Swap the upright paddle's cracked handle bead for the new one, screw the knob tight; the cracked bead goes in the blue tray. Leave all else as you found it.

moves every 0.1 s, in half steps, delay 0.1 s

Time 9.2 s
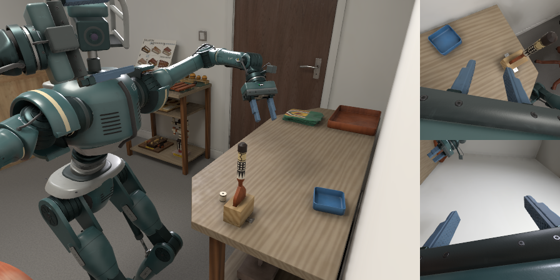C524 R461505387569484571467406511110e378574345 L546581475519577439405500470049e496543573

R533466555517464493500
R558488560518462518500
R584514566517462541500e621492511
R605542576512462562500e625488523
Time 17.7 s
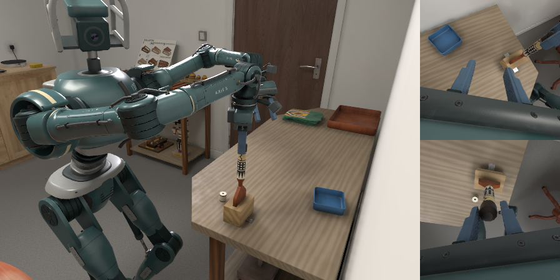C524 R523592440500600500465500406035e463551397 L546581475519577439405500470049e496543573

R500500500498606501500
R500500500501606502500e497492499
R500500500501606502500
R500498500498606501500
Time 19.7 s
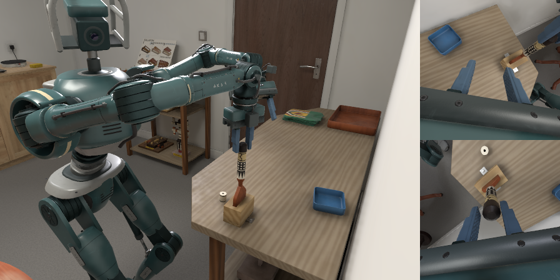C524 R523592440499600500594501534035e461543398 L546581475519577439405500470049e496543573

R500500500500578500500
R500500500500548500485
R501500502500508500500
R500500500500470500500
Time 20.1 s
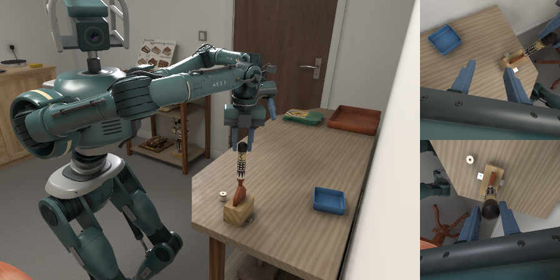C524 R523592440500600500600500498027e461541398 L546581475519577439405500470049e496543573

R500500500500432500500
R500500500500404500500
R500500500502392499500e501506497
R498500501502390499490
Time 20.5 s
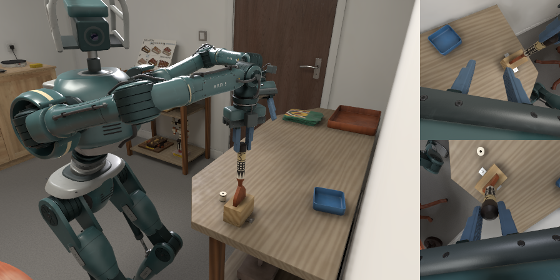C524 R523592440500600500581500559027e461543398 L546581475519577439405500470049e496543573

R500500500499390498500
R500500500499392498500
R500500500502390499500e501506497
R500500500502390499500
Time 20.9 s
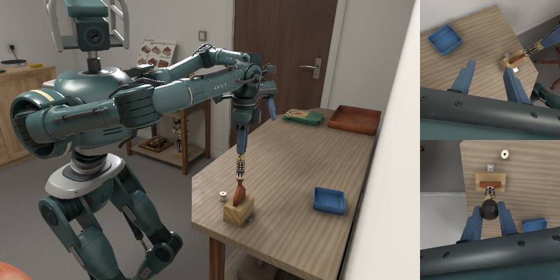C524 R523592440500600500511500599027e462545398 L546581475519577439405500470049e496543573

R500500500502392499500
R500500500502390499500e501506497
R500500500502390499500
R500500500502390499500
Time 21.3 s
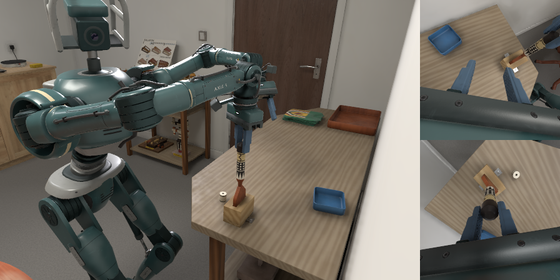C524 R523591440500600500434500575027e462547397 L546581475519577439405500470049e496543573

R500500500502390499500
R498500501502390499500e502504499
R498500501500390500500
R500502500500390500500
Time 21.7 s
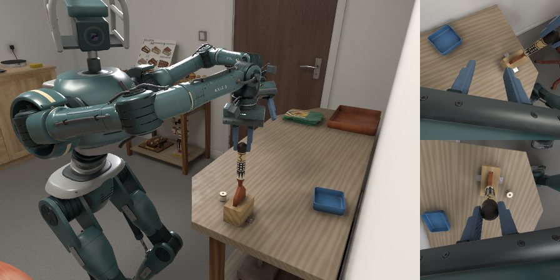C524 R523591440501600500400501501027e462549397 L546581475519577439405500470049e496543573

R500500500500390500500e500504500
R500500500500390500500
R500500500500390500500
R500500500500392500500e500504500
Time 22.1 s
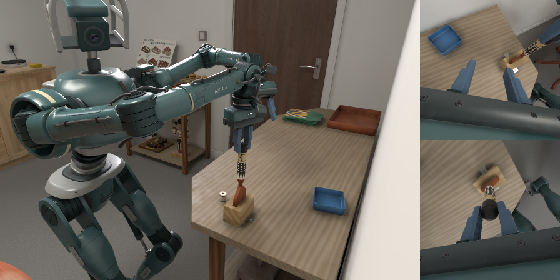C524 R523591440500600500432500427027e463550397 L546581475519577439405500470049e496543573

R498500501500390500500
R498500501500390500500
R500500500500390500500e501502502
R500500500502398499500
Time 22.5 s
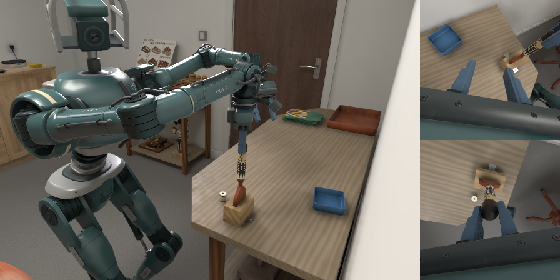C524 R523591440500600500509500400027e463551397 L546581475519577439405500470049e496543573

R500500500502436499500
hold
hold
hold
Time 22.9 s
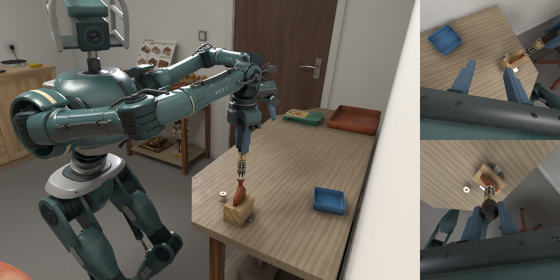C524 R523591440500600500536500407027e463551397 L546581475519577439405500470049e496543573

hold
hold
R499502503
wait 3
R500500500501516502510
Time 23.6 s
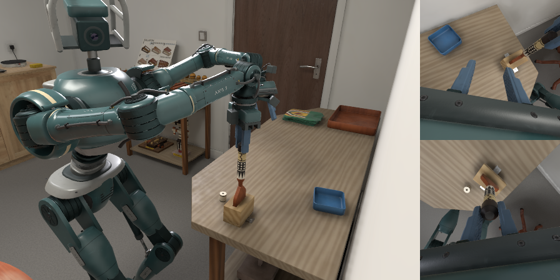C524 R523591440500600500536500407027e463551397 L546581475519577439405500470049e496543573

R500500500501536502508
R500500500500566500500e500494500
R500500500500592500500
R500500500501604502500
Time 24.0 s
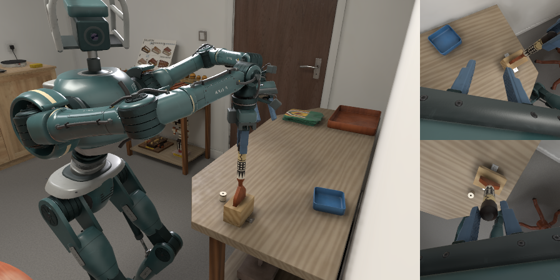C524 R523591440500600500489500401035e463551397 L546581475519577439405500470049e496543573

R500500500501606502500e497492499
R500500500498606501500
R500498500498606501500
R500500500500606500500
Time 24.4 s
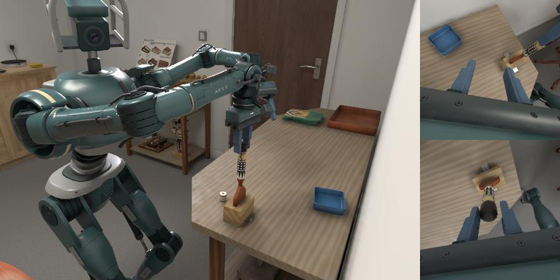C524 R523591440500600500420500439035e463550397 L546581475519577439405500470049e496543573

R500500500501606502500e497492499
R500500500501606502500
R500500500498606501500
R500500500498606501500
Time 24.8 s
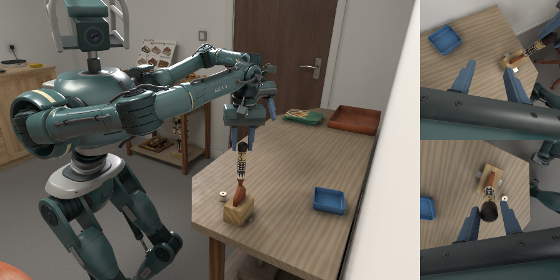C524 R523592440500600500401500515035e462549397 L546581475519577439405500470049e496543573

R500500500499606503500e496490502
R500500500501606502500
R500498500500606500500
R500500500500606500500
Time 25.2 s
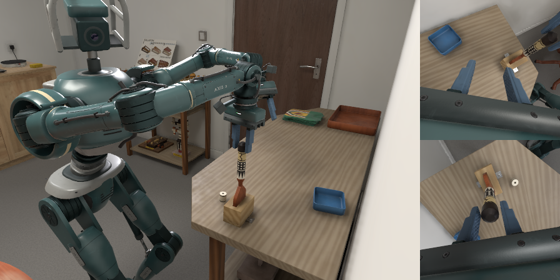C524 R523591440500600500443500582035e462547397 L546581475519577439405500470049e496543573

R500500500499606503500e496490502
R500500500499606503500
R500500500500606500500
R500500500500606500500e497490499
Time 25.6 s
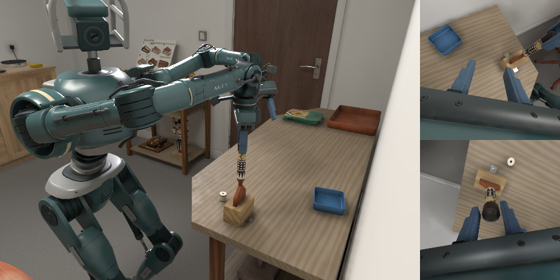C524 R523592440500600500520500598035e462546397 L546581475519577439405500470049e496543573

R500498500500606500500
R500500500501608502500
R500500500499606503500e496488505
R502500499499606503500
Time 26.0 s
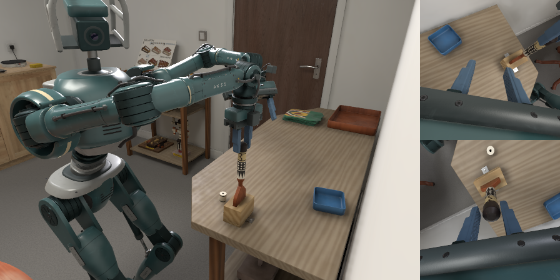C524 R523592440500600500585500553035e461543398 L546581475519577439405500470049e496543573

R501500502500602500500
R500500500500578500500
R499500498500546500485
R500500500500508500500
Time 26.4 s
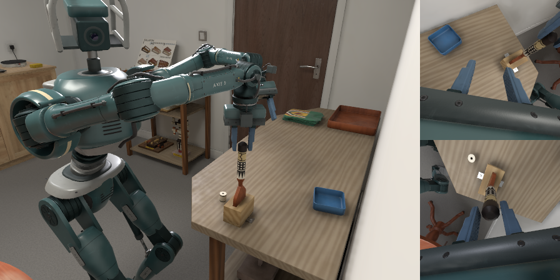C524 R523592440500600500600500497030e461542398 L546581475519577439405500470049e496543573

R500500500500472500500e499496503
R500500500500432500500
R500500500499404498500
R500500500500392500500
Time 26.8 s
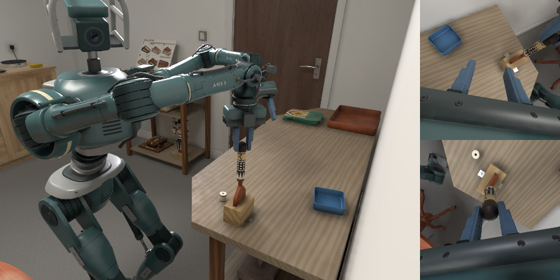C524 R523591440500600500591500541027e461543398 L546581475519577439405500470049e496543573

R500500500502390499490e501504497
R498500501502390499500
R500500500502390499500
R500500500502390499500
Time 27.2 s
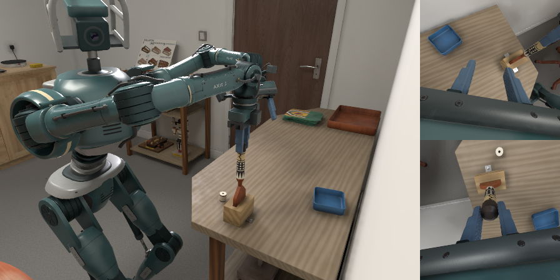C524 R523591440500600500531500595026e462545398 L546581475519577439405500470049e496543573

R501500502502390499500e502508499
R499500503502390499500
R499500503502390499500
R500500500502390499500e501506497
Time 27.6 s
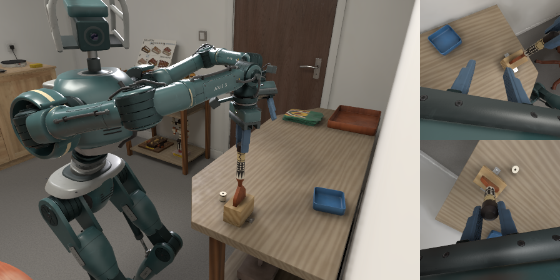C524 R523591440500600499450501587026e462547398 L546581475519577439405500470049e496543573

R500500500502392499500
R500500500502392499500
R500500500502390499500e502506499
R500500500503390501500
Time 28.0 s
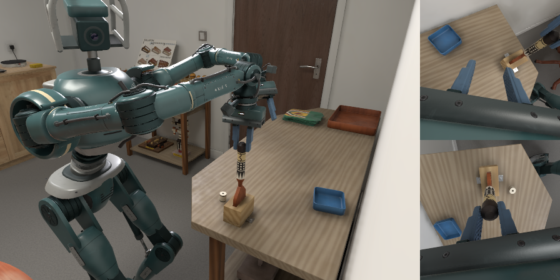C524 R523591440500600500402500521026e462548397 L546581475519577439405500470049e496543573

R498500501500390500500
R498500501500390500500e500502500
R500500500500390500500
R500500500500392500500
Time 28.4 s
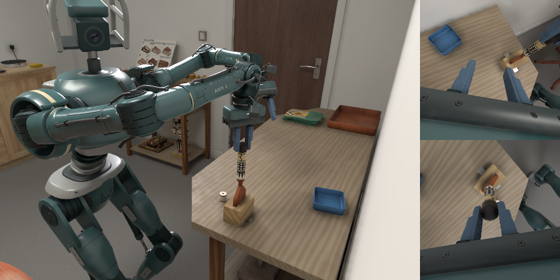C524 R523591440500600500419500442026e463549397 L546581475519577439405500470049e496543573

R500500500502390499500e502504499
R500500500502390499500
R500500500502390499500
R500500500502390499500e499502498
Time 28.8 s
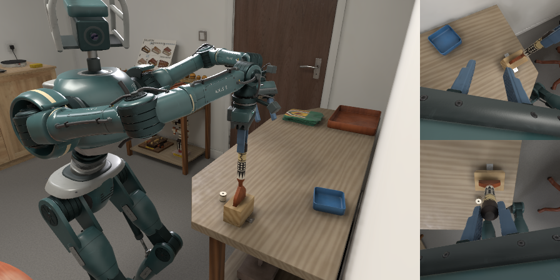C524 R523591440500600500489500401026e463551397 L546581475519577439405500470049e496543573

R499500503502398499500
R499500503502436499500
hold
R500500500
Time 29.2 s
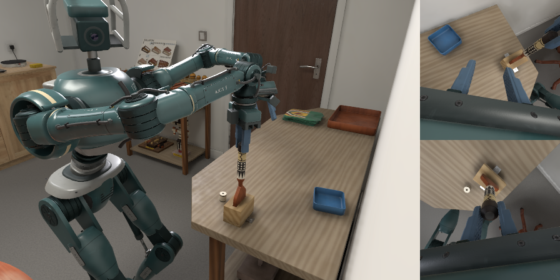C524 R523591440500600500537500407026e463551397 L546581475519577439405500470049e496543573

hold
R500500500501502502510
R500500500501516502509
R500500500500536500500
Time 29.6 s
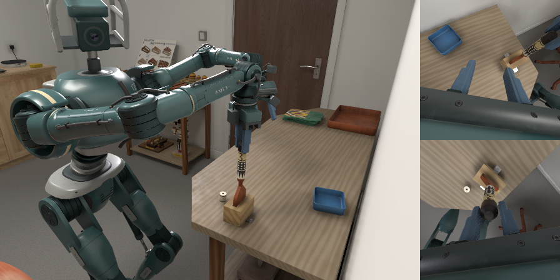C524 R523591440500600500532500405035e463551398 L546581475519577439405500470049e496543573

R500502500500566500500
R500500500500592500500e500494500
R500500500501604502500
R500500500501606502500
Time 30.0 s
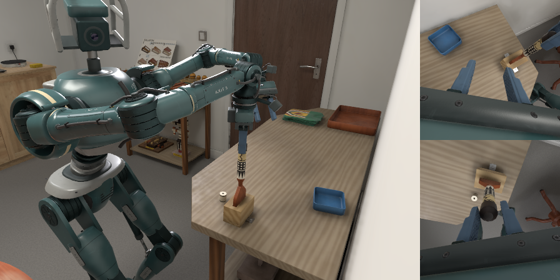C524 R523591440500600500470500405035e463550397 L546581475519577439405500470049e496543573

R500500500498606501500e498492501
R500500500498606501500
R500498500498606501500
R500500500501608502500e501494502
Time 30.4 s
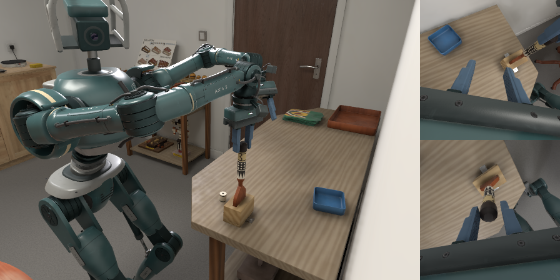C524 R523591440500600500410500456035e463550397 L546581475519577439405500470049e496543573

R500500500501608502500
R500500500498606501500
R500500500498606501500e498492501
R500500500500606500500
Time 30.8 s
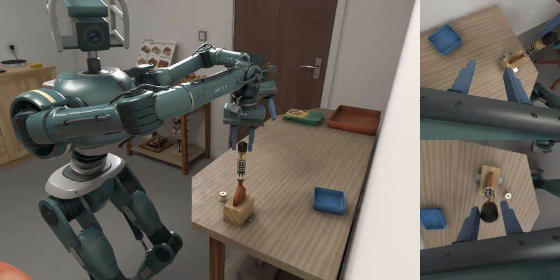C524 R523591440500600500406500535035e462548398 L546581475519577439405500470049e496543573

R500500500501606502500
R500500500501606502500e498490501
R500500500499606503500
R500498500498606501500
